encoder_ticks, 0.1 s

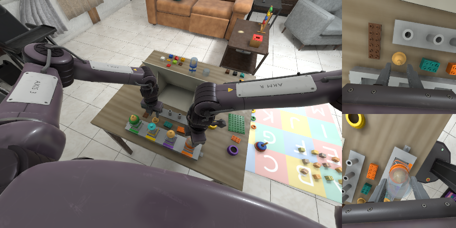R joints 99 15 -114 113 -67 -1 75, 360 -24 159, 0 0 -100, -93 -36 0, 52. L joints 88 38 -119 88 -59 -1 -45, 492 217 68, 0 0 -100, -9 -100 0, 35. Torso joints 778. Base. Head 14 57. Camera 124 18 715, 52 13 -84, 25 -97 0
3174,2224,750,3334,1288,2042,2897,52,3047,2475,691,3045,1374,2041,1538,35,778,0,0,2048,2211,2701

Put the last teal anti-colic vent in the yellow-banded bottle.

3157,2219,738,3323,1299,2024,2890,52,3047,2475,691,3046,1374,2041,1538,35,778,0,0,2048,2211,2701
